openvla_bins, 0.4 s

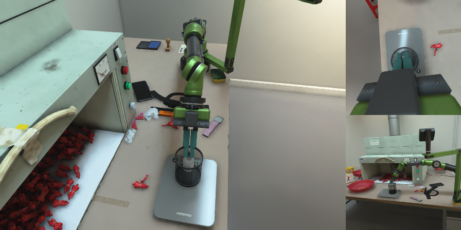R 45 102 601, -6 99 10, -99 -7 9, 7. Camera 615, -1 -75 -66

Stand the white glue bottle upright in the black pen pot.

128 147 145 128 128 128 13
